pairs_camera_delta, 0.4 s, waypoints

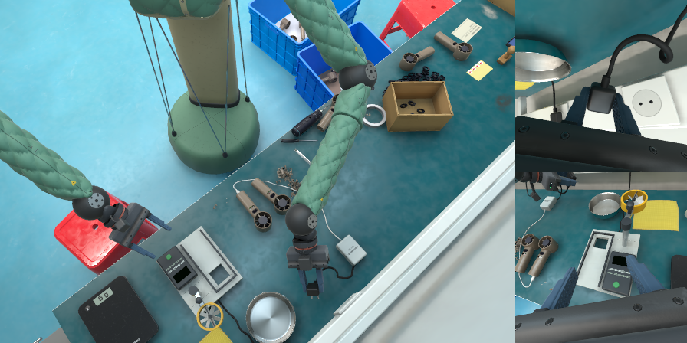R -277 195 1022, 70 56 45, -42 83 -37, 75. L 159 331 1042, 19 96 20, 93 -11 -36, 35. Camera 1221, -1 -41 -91

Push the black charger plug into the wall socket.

R: position x=+0 y=+0 z=+0 | L: position x=+10 y=-18 z=-2 rotation rx=-20.3 ry=-9.3 rz=-13.0 grip=-10
